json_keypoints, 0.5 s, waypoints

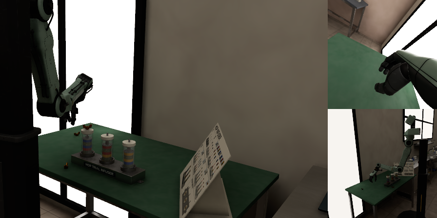R 592 165 147, 0 0 -100, 56 83 0, 42, tips 20 26 149, 31 86 150, 8 87 150, -13 48 79. Base. Camera -1018 -814 660, 94 27 -23, 29 -96 5
{"arm": {"points": [592.4, 164.8, 266.9, 574.9, 139.3, 146.8, 609.6, 190.6, 146.9], "thumb": [19.7, 25.7, 149.1], "index": [30.9, 86.3, 150.1], "middle": [7.9, 87.0, 149.8], "ring": [-13.4, 48.3, 79.3]}, "base": [0.0, 0.0, 0.000]}

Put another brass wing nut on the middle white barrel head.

{"arm": {"points": [592.8, 164.7, 266.7, 575.3, 139.2, 146.7, 610.0, 190.5, 146.7], "thumb": [19.5, 25.0, 149.1], "middle": [7.8, 86.6, 150.1], "ring": [-13.4, 48.5, 78.5]}, "base": [84.6, 0.0, -0.001]}
